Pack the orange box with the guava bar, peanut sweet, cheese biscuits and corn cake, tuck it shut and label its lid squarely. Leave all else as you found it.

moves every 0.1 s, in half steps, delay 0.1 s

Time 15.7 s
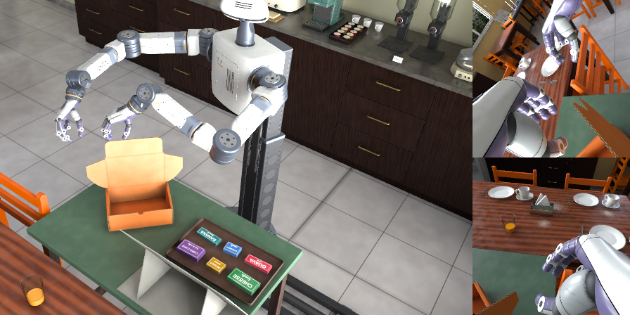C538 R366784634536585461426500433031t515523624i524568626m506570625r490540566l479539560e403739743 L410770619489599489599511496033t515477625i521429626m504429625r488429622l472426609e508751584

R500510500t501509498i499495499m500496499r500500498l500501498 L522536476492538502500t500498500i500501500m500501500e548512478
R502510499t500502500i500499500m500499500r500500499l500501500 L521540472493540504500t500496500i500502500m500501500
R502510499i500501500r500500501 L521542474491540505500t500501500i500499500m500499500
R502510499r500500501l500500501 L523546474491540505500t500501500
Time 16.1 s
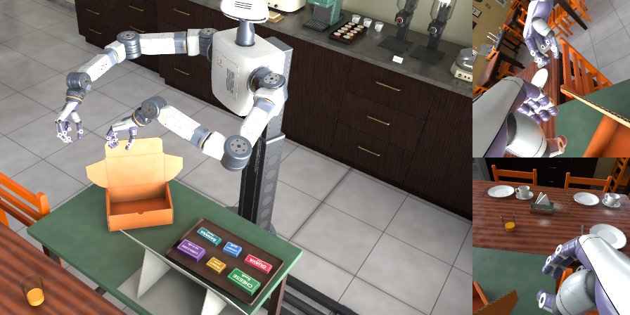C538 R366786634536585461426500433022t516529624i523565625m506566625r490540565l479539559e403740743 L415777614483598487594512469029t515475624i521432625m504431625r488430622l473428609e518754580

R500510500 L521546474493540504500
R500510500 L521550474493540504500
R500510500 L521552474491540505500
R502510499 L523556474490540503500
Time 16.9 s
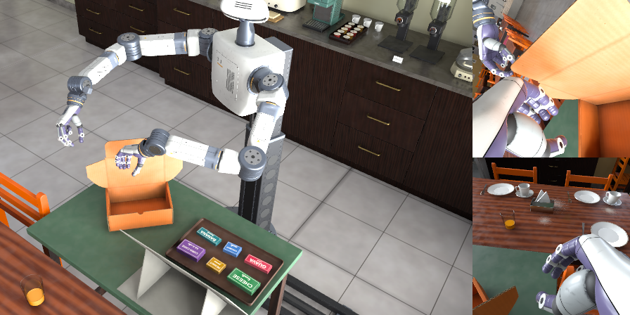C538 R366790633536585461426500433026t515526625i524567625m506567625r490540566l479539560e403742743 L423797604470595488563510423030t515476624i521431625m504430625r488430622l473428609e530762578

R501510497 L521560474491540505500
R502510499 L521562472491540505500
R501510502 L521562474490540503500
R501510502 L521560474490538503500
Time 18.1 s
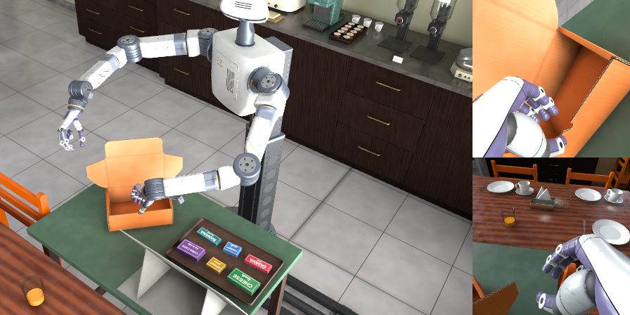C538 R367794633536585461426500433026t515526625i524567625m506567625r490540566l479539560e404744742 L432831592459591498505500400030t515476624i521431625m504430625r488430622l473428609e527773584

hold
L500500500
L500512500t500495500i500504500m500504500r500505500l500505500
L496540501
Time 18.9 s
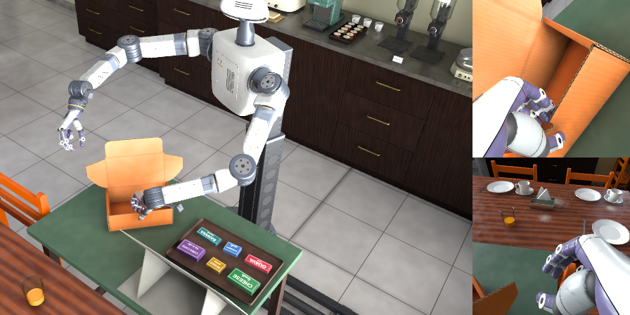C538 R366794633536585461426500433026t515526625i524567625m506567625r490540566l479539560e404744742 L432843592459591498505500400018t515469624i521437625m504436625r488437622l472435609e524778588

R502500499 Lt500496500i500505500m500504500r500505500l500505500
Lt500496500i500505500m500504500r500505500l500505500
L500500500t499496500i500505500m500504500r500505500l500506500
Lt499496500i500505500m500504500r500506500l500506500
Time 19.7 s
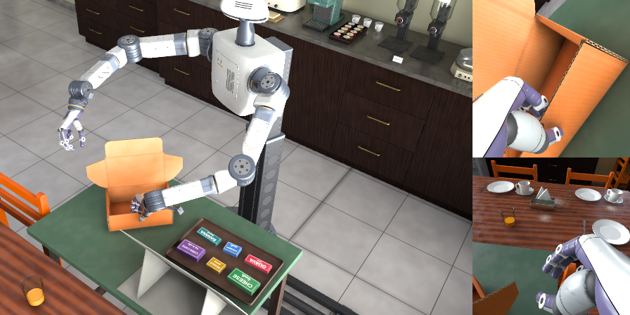C538 R367794633536585461426500433026t515526625i524567625m506567625r490540566l479539560e404744742 L432845592459591498505500400002t515463624i521446626m504447625r488449622l472447609e524779589

L514500506500480500500t503474490i499512494m500503497
L517500507500474500500t504465483i499518491m500506495e547500483
L520500508500470500500i499520491m501508496r501507497
L523500512500466500500t504469484i499520491m501508496
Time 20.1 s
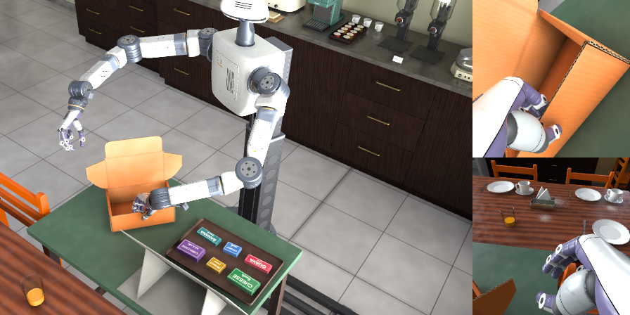C538 R367794633536585461426500433026t515526625i524567625m506567625r490540566l479539560e404744742 L434845593460591492519500402000t515459623i519446625m504447624r487449623l472449609e530780587

L523500514500462500500
L522500516500460500500i500521490r501505497
L521500519500460500500
L521500520500460500500
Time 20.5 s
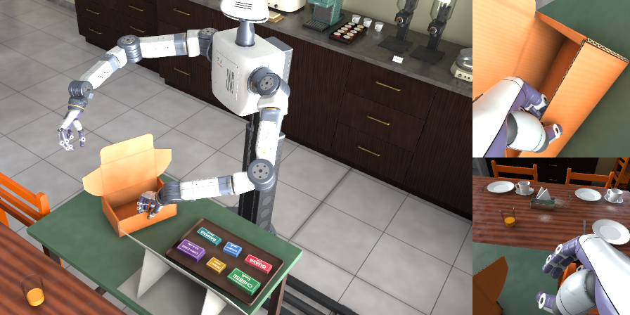C538 R367794633536585461426500433026t515526625i524567625m506567625r490540566l479539560e404744742 L439845595464591482544499410000t516459624i521447626m504448624r487451622l472450609e541779584

L519500521500460500500
L517500522501460502500
L514500525501462502500
L514500525500460500500t503469484r502506497
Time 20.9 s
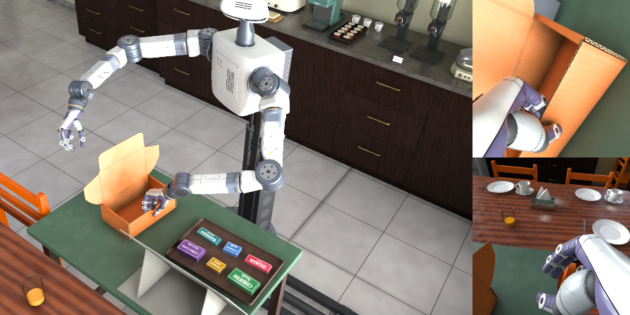C538 R367794633536585461426500433026t515526625i524567625m506567625r490540566l479539560e404744742 L443845599470591473567500425000t516459624i520446626m504448624r487451622l472450609e549779583

L512500525500460500500
L510500526500460500500
L509500527500460500500
L506500525500458500500
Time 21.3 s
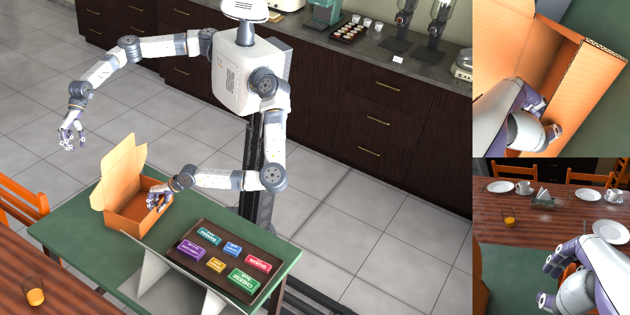C538 R367794633536585461426500433026t515526625i524567625m506567625r490540566l479539560e404744742 L446845604478592466584500445000t516459624i520446626m504448624r488451622l472450609e553784587

L504500526500458500500
L502500527498460501500
L500500527498460501500
L498500528498460501500e483542545
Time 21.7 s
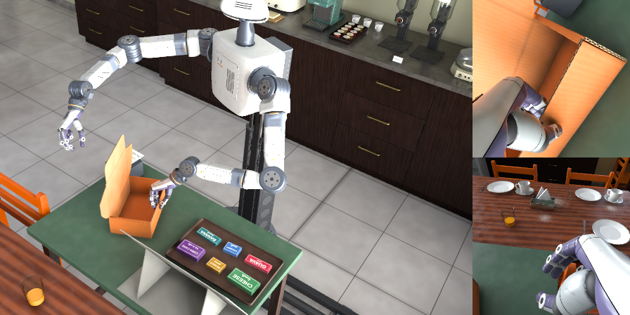C538 R367794633536585461426500433026t515526625i524567625m506567625r490540566l479539560e404744742 L447845609488592461596500471000t516459624i520446626m504448624r488451622l472450609e554794595

L497498528500460500500t502470484m500507496
L494500527500460500500
L494500527498460501500
L492500526498460501500
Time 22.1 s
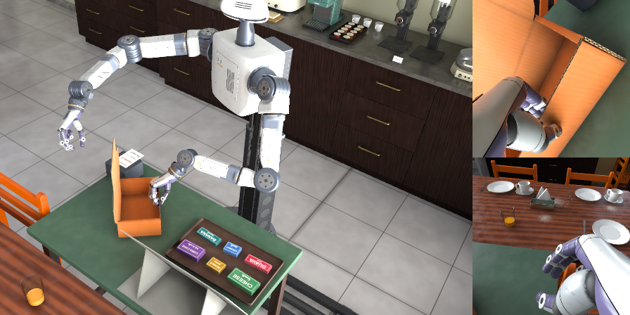C538 R367794633536585461426500433026t515526625i524567625m506567625r490540566l479539560e404744742 L446845615499592460600500498000t515459624i520446626m503448624r488451622l472450609e550802604

L490498526498460501500
L489500525499460498500
L487500525499462498500
L485500524500460500500
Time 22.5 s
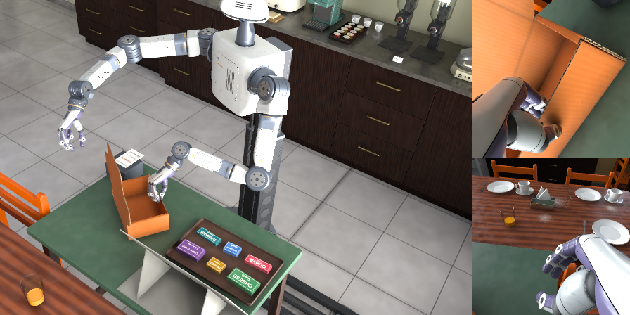C538 R367794633536585461426500433026t515526625i524567625m506567625r490540566l479539560e404744742 L445845619510592461597500525000t515459624i520446626m503448624r488451622l472450609e543808615

L482500523498460501500
L481500521498460501500
L481498519497462499500
L482498516499466498500t501470485i499521490m501506497
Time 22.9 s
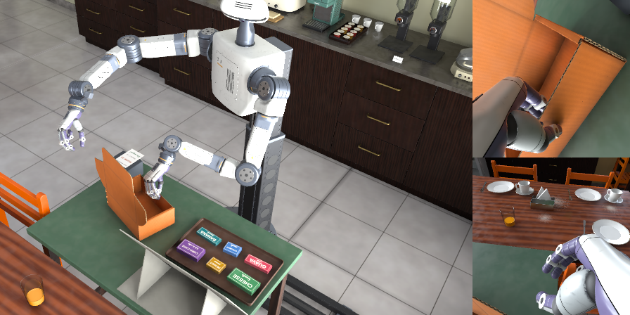C538 R367794633536585461426500433026t515526625i524567625m506567625r490540566l479539560e404744742 L442845624520592465586500551000t515459624i520446626m503448624r488451622l472450609e533812627

L483500514500470500500
L487500511500474500500
L488500508500478500500
hold
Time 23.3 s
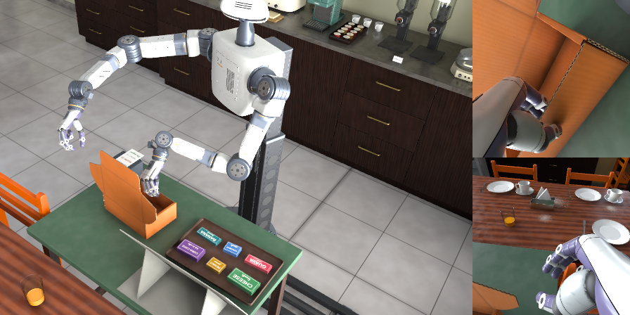C538 R367794633536585461426500433026t515526625i524567625m506567625r490540566l479539560e404744742 L439845627527592470574500567000t515459624i522447626m504448624r488451622l472450609e525812635

hold
hold
Lt500474488i498517492m501505498r501506497
Lt500489496i499507497m500502499r500502499
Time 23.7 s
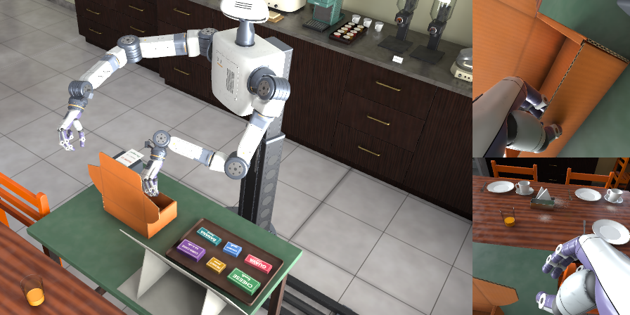C538 R367794633536585461426500433026t515526625i524567625m506567625r490540566l479539560e404744742 L439845627528592471572500569000t515459624i522447626m504448624r488451622l472450609e523811636

Lt500501500i500499500m500499500r500499500l500499500
Lt500503500i501497500m500497500r500497500l500497500
Lt500504500i501496500m500495500r500495500l500495500
Lt500514500i500485499m500486500r500480501l499481500
Lt500524500i499480500m500478501r500471500l499476501
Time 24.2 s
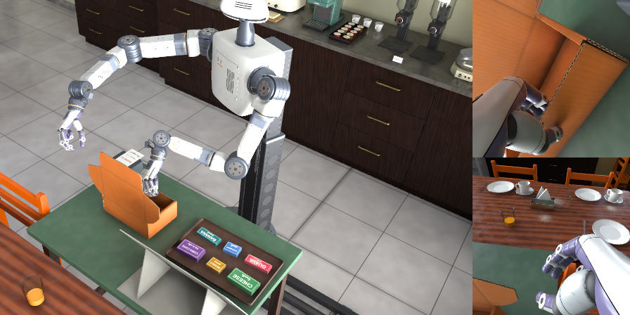C538 R367794633536585461426500433026t515526625i524567625m506567625r490540566l479539560e404744742 L439845627528592471572500569004t515463624i522443626m504445624r488447622l472447609e523811636

Lt500519500i499481500r500478499l500480500
Lm500488500r500490499l501488499
Ll501494499
hold
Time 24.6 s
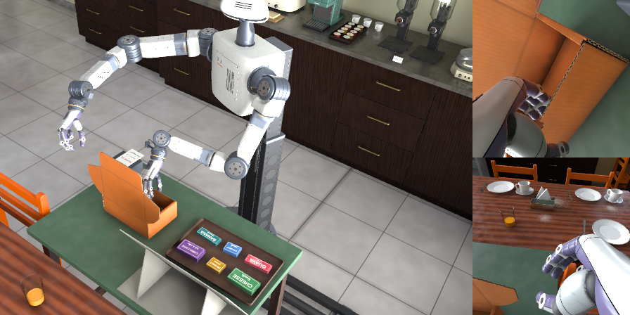C538 R367794633536585461426500433026t515526625i524567625m506567625r490540566l479539560e404744742 L439845627528592471572500569047t515484624i521422626m504423625r487420622l471422610e523811636

Ll501498500
hold
L500498500
L500496500
L500480500e493494492
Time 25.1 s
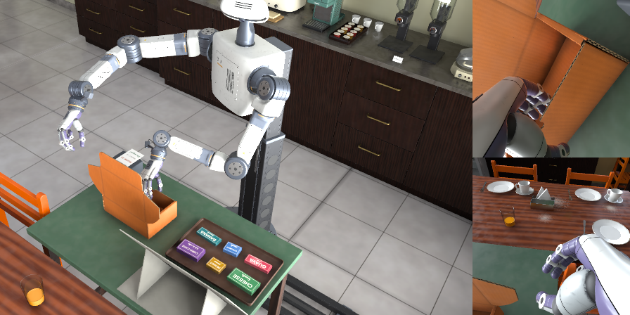C538 R367794633536585461426500433026t515526625i524567625m506567625r490540566l479539560e404744742 L439845627528592471572500569050t515485624i521421626m504420625r487420622l473418609e523811636

L500458500
L500430500
L500414500
L500432500
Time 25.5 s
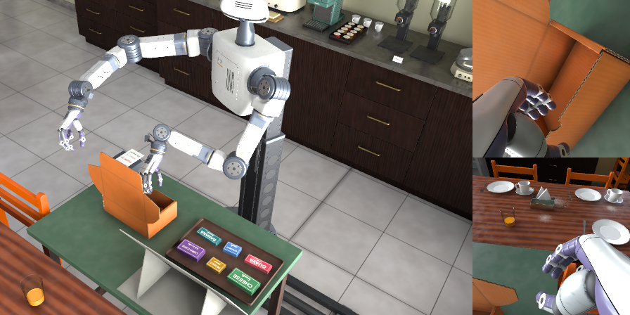C538 R367794633536585461426500433026t515526625i524567625m506567625r490540566l479539560e404744742 L439835627528592471572500569050t515485624i521421626m504420625r487420622l473418609e521810635

L500468500
hold
L500500500
hold
Lt500501500i500499500
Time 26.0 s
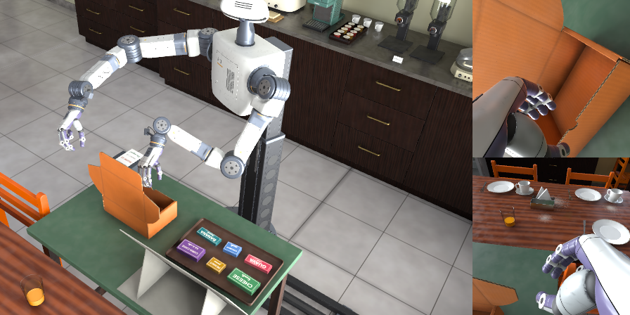C538 R367794633536585461426500433026t515526625i524567625m506567625r490540566l479539560e404744742 L439829627528592471572500569050t515485624i521421626m504420625r487420622l473418609e519809634

Lt499505501i500494501m500497501r500504499l500501500
Lt499514501i501488501m501489501r501522490l501512499
Lt500521500i502480500m502480501r502536471l505532488
Lt500520498i502481498m502478500r502532454l506540466
Lm501485499r502515458l504527456
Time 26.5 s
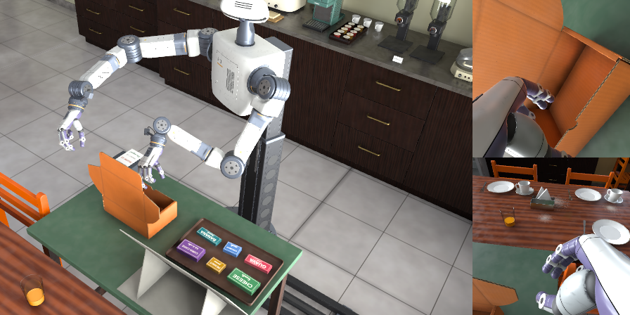C538 R367794633536585461426500433026t515526625i524567625m506567625r490540566l479539560e404744742 L439829627528592471572500569086t515504625i523402626m505404627r489452600l476444602e519809634

Li501495499m501493499l501509468
Ll500500485
Lr500500498
L513498489500498500500t500492501i500510501m500509500l501499497
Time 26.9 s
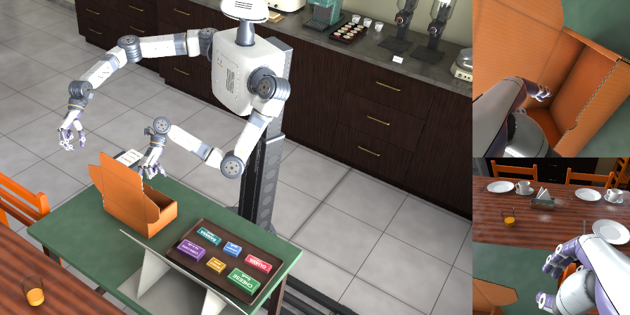C538 R367794633536585461426500433026t515526625i524567625m506567625r490540566l479539560e404744742 L439829627528592471572500569096t515511623i524395625m506394626r490460567l478461562e519809634

L547494464503496503500t500489501i500512501m500512500
L579492439504494507500t500486501i500511500m500511500e578516456
L594492428507494508500t500488500i500509499m500511500e597514448
L596490427507494508500t500498500i500499500m500501500e600508453
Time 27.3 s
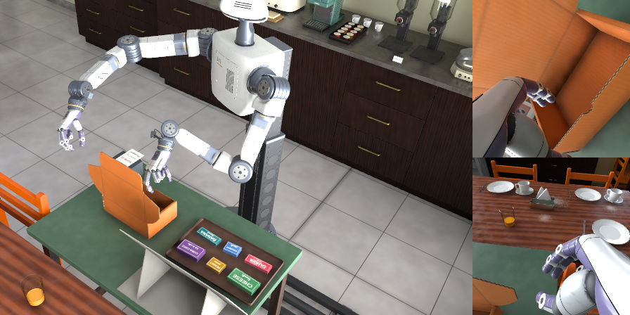C538 R366795633536585461426500433026t515526625i524567625m506567625r490540566l479539560e404744742 L449828619526593474570501571076t515498625i524409626m506406626r490460566l479461560e527811630

L597490429507492508500t501488500i500506500m500507499r500500498l500500499e604502458
L593490430507492508500t500496500i500505500m500505500r500500499l500501500
L595490430506494506500i500503500m500505500
L595492430506494506500t500496500i500502500m500503500
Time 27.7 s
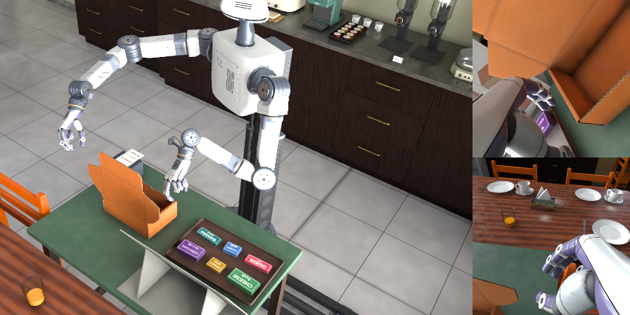C538 R367794633536585461426500433026t515526625i524567625m506567625r490540566l479539560e404744742 L468826606521596480567501575060t515490625i524415626m506414625r490460565l479461559e547812621

L595496430506494506500t501483498i500508500m500508499r500499498l500499498
L594500428507492508500t500498500i500501500m500502500r500500501l500499500
L593506430507492508500t500507500m500498500r500500501l500500501e620458480
L593512430505492509500
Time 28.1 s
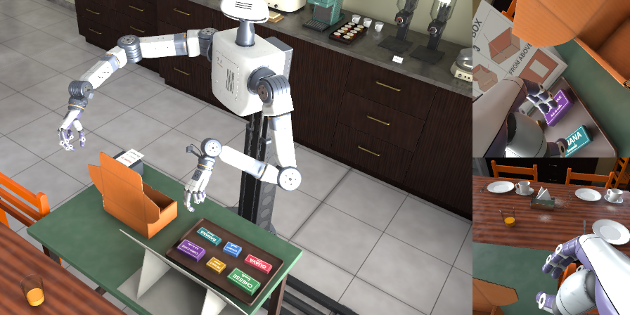C538 R367794633536585461426500433026t515526625i524567625m506567625r490540566l479539560e404744742 L487825592517597485563501577049t515482624i524418626m506419625r490460565l479461559e570807617

L593520430504494507500
L593526430506494506500
L593528430507494508500
L593528430507492508500
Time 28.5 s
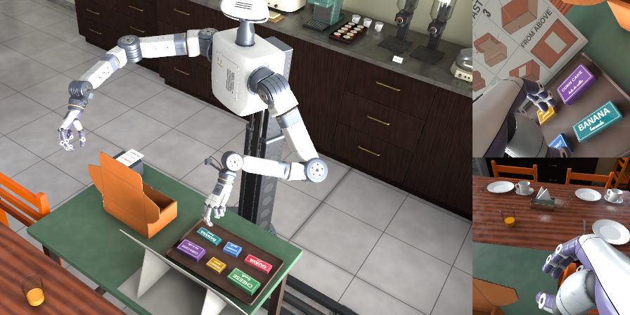C538 R367794633536585461426500433026t515526625i524567625m506567625r490540566l479539560e404744742 L505830578512599490560501580060t515490624i524416626m506416625r490460566l478461560e593797616

L593528430505492509500
L591528431504494507500
L593530430504494507500
L588534434504494507500
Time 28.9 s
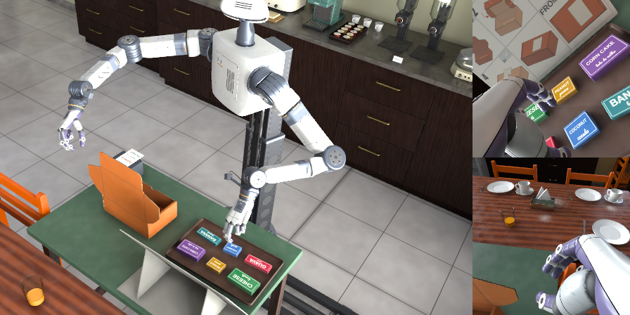C538 R367794633536585461426500433026t515526625i524567625m506567625r490540566l479539560e404744742 L523835565507600495556501583060t515490624i524416626m506416625r490460566l478461560e609786621

L583542440506494506500
L576550444506494506500
L568558449504494507500e513482500
L553554462
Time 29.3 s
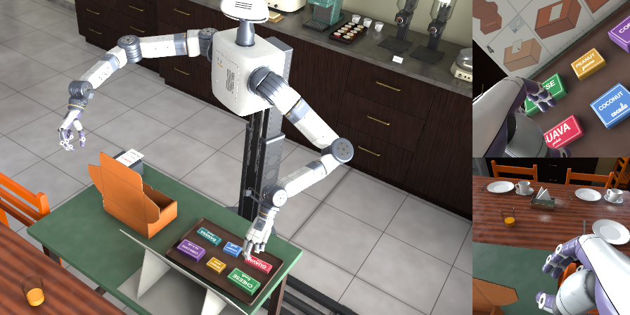C538 R367794633536585461426500433026t515526625i524567625m506567625r490540566l479539560e404744742 L539844553502600499553500585060t515490624i524416626m506416625r490460566l478461560e616780624

L529534480501498502500
hold
hold
hold
